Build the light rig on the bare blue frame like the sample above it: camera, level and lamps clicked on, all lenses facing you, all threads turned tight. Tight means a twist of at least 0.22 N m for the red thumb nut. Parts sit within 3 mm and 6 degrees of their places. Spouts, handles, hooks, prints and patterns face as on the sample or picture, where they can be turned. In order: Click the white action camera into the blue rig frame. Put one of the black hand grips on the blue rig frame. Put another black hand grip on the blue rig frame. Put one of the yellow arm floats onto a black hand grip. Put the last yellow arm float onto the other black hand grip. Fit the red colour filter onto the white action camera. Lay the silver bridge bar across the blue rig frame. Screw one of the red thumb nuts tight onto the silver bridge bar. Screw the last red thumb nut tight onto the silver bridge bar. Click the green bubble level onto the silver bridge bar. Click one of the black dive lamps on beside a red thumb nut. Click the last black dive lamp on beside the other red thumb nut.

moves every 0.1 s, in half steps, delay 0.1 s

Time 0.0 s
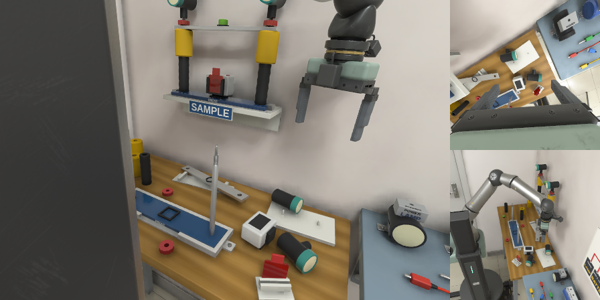C522 R552531361500600503561502421110e465459338

hold
R500500500500472500500
R500500500500428497500
R500500500500400497500
R500500500500394497500
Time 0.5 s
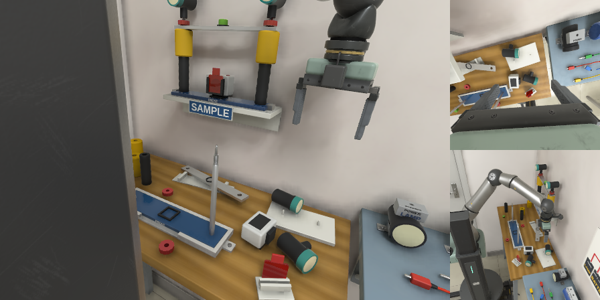C522 R552531361500600503590501457110e466456334

R500500500500394497500
R498500499500394497500
R500500500500394497500
R500500500500394497500
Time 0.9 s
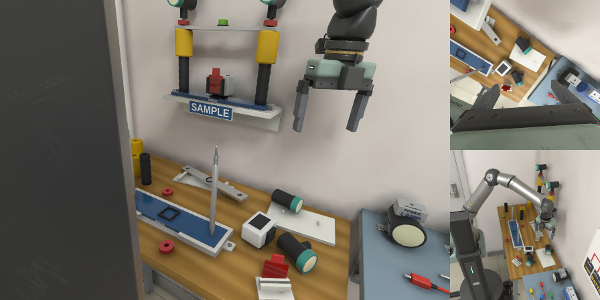C522 R552531361501600503593498537110e469453328

R500500500500394497500
R500500500500394497500
R500500500500394497500
R500500500500394497500
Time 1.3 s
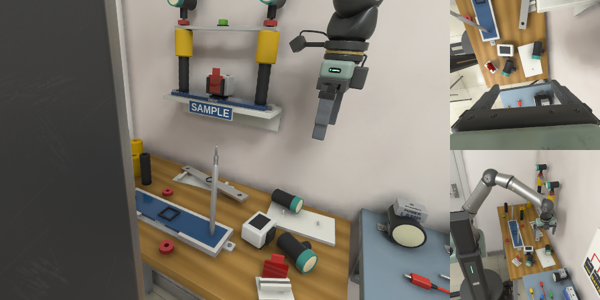C522 R552531361501600503536497593110e471451323

R500498500500394497500
R500500500500394497500
R500500500500394497500
R500500500500394497500
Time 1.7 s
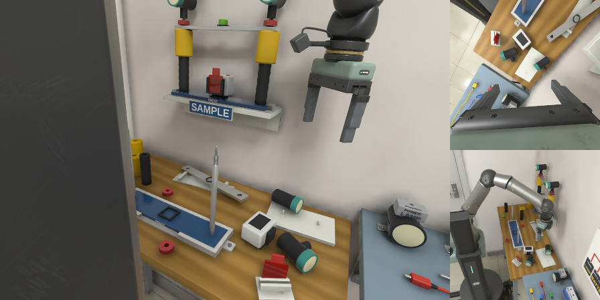C522 R552531361500600503456497590110e474450319

R500500500500394497500
R500500500498394496500
R500500500500394497500
R500500500500394497484
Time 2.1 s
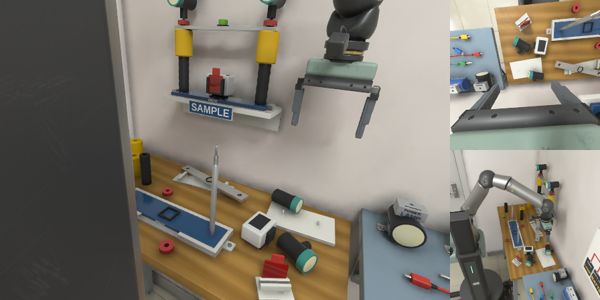C522 R552531361500600503404500528110e476449315

R497510498494418495500
R488524496487456490500
R482536494484478485500
R479546491480482484500
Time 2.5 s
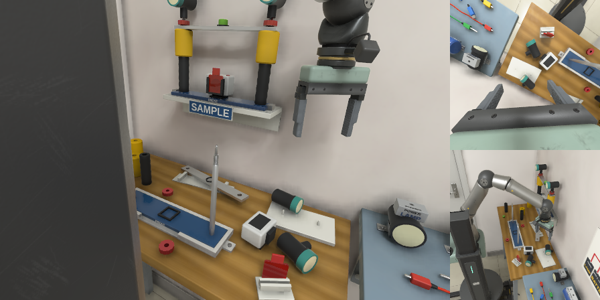C522 R549536360507600496401506486094e474448315

R478550493476480481500
R478550493475480483500e481502518
R475548490474480485500
R477550490472480483500
